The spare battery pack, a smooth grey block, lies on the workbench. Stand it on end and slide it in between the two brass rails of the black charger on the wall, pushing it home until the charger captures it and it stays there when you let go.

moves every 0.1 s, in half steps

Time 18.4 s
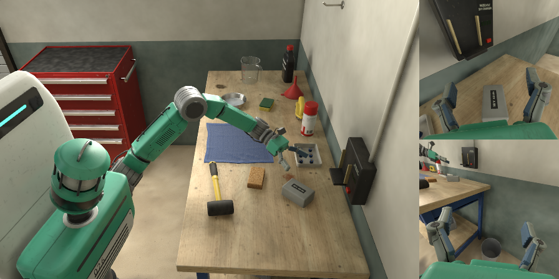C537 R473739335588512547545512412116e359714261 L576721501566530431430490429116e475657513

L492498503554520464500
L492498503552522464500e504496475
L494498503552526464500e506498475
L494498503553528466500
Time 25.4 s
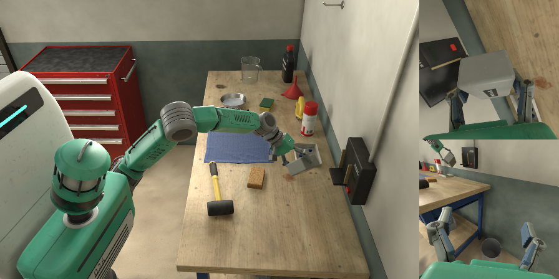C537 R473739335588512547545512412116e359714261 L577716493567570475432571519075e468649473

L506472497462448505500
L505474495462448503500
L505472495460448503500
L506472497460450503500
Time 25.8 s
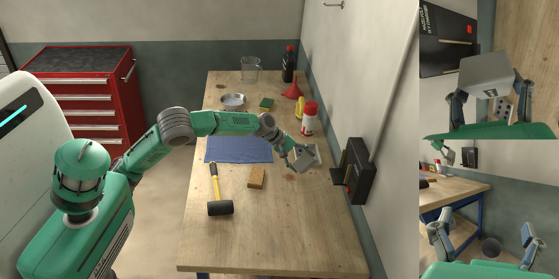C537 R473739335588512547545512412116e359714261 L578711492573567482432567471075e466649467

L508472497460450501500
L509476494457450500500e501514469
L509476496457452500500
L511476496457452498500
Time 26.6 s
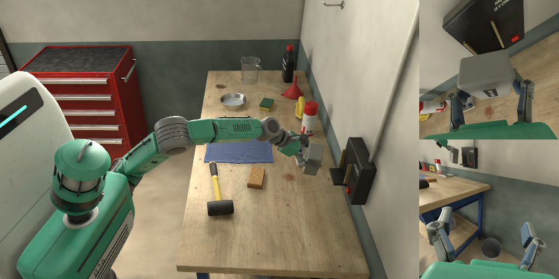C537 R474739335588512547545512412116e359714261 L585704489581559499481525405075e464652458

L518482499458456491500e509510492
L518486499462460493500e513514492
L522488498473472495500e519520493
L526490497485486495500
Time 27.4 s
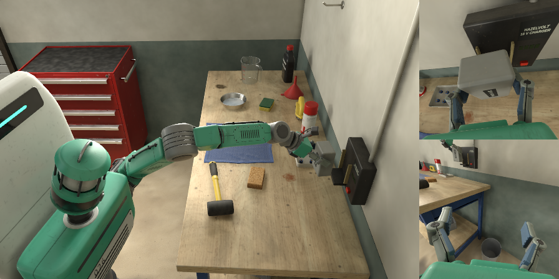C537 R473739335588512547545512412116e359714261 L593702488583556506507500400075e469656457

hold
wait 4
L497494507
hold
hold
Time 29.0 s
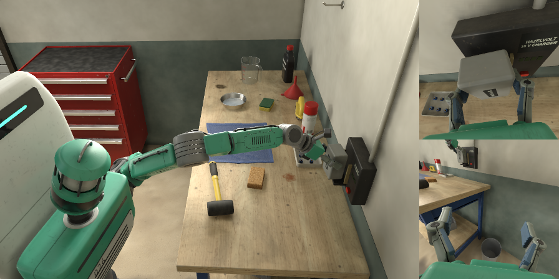C537 R474739335588513547545512412116e359714261 L604703485582557505507499400075e477664458

L513494492
L507492493500502498500
L505494495500506498500
L509496503500512498500
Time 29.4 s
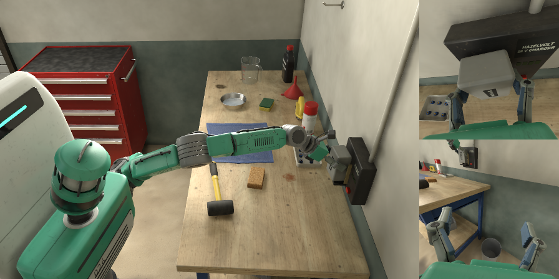C537 R473739335588512547545512412116e359714261 L606703483582557503504499400075e479667459

L509498506500516498500
L508500509500516500500
L506504509500512500500
L505510507
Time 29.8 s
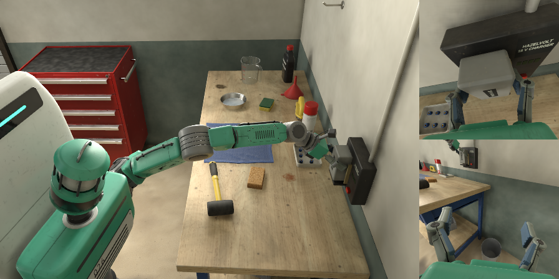C537 R473739335588512547545512412116e359714261 L608704484583556494493499400075e481665466

L505516507
L507520503
L509522504
L511530504
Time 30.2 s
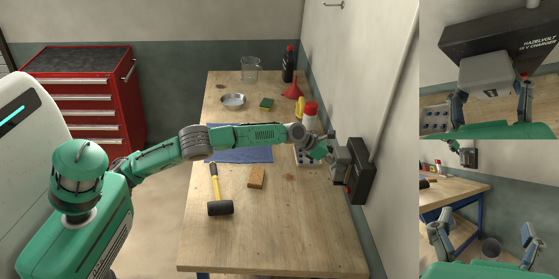C537 R473738335588512547545512412116e359714261 L608705484583555494493499400075e482666467

L513538504
L515540505
hold
L515538505
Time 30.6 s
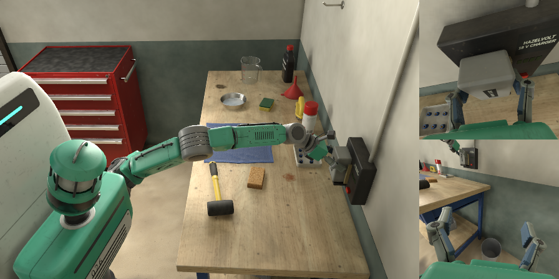C537 R472738335588512547545512412116e359714261 L608705484583555494493500400075e483667468

hold
L513536506
L511526506
L507512505
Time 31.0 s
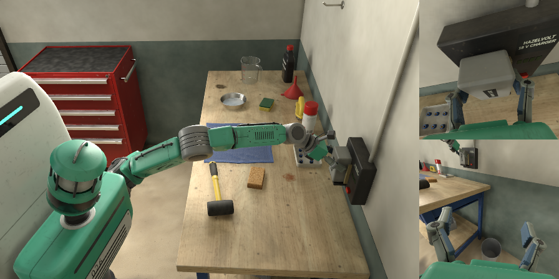C537 R473739335588512547545512412116e360713261 L608705484583555494493500400075e482666468

L501504504
L497496505
L494490503
L494488503
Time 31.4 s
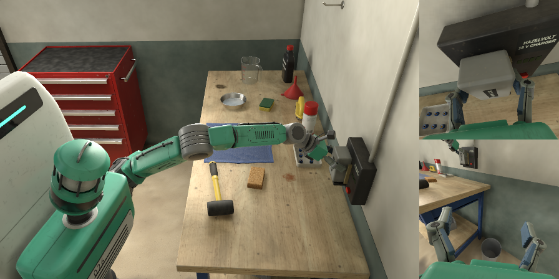C537 R474739335588513547545512412116e359714261 L608705484583555494493500400075e481664467

L494486503
hold
hold
L494492501500500498500
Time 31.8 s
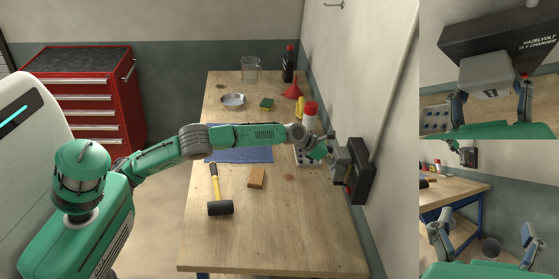C537 R474739335588513547545512412116e359714261 L608705484583555494493500400075e480664467

hold
hold
hold
L494494503
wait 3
L494496501500500500518
hold
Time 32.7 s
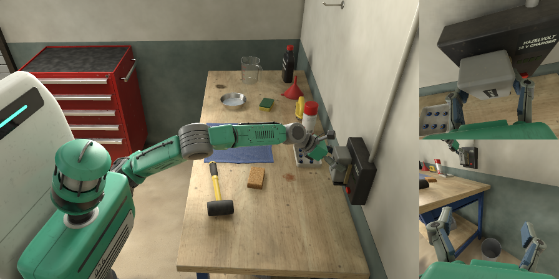C537 R474739335588512547545512412116e358714261 L608705484583555494493500400075e480664467

hold
hold
hold
hold
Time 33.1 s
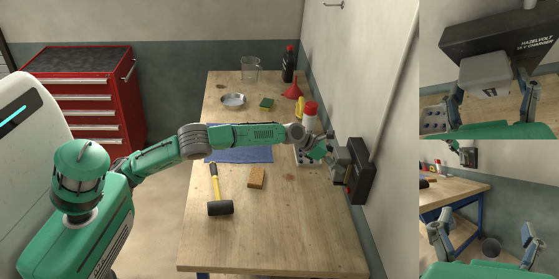C537 R473739335588512547545512412116e358714261 L607705484583555494493500400095e480664466

L493496505498500502503
L467478508499500504500
L439458509498500502518
L414446509
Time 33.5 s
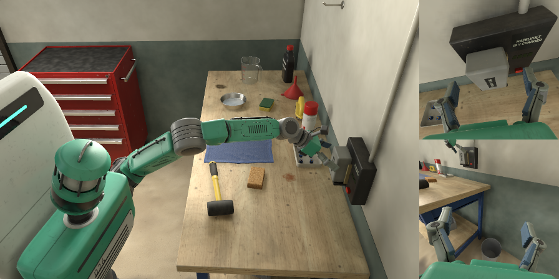C537 R474739335588512547545512412116e359714261 L599699485583556494493499400116e475658466

L402450509
L404458509500500502500e425446479
L414468509
L430478508
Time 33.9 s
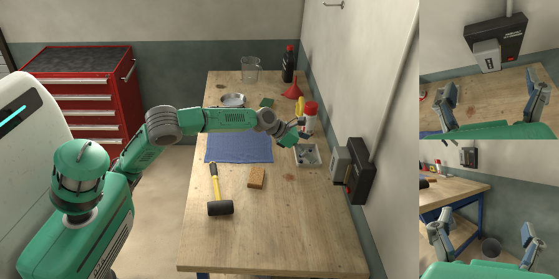C537 R473739335588512547545512412116e359714261 L580691486583556494493499400116e458645463

L450486507
L475494507
L492498503
hold
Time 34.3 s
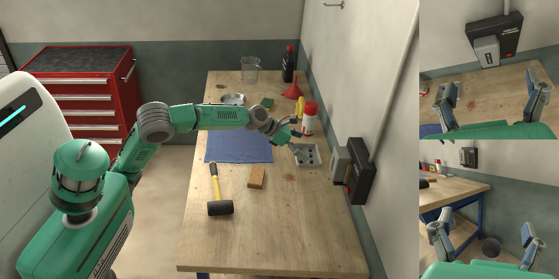C537 R473739335588512547545512412116e359714261 L575690487582557494493499400116e452642462

hold
hold
hold
L501498504
hold
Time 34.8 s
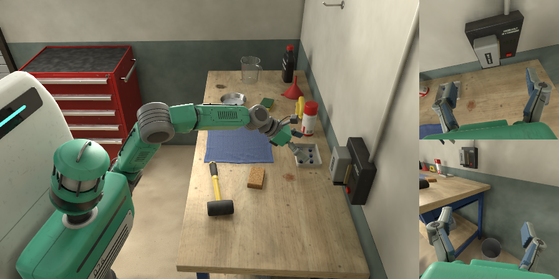C537 R473739335588512547545512412116e359714261 L576690487582557494493499400116e453642462

hold
hold
L498498502
hold
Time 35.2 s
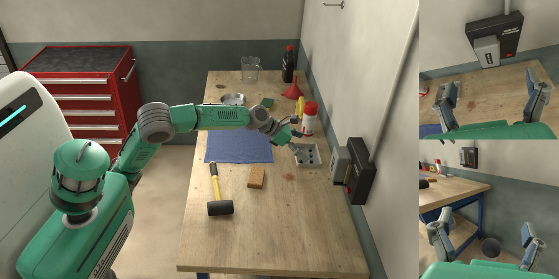C537 R473739335588512547545512412116e359714261 L576690487582557494493499400116e453642462

hold
hold
hold
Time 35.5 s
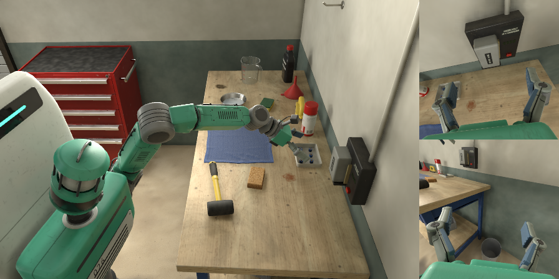C537 R473739335588512547545512412116e359714261 L576690487582557494493499400116e453642462

hold
hold
hold
hold
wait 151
done
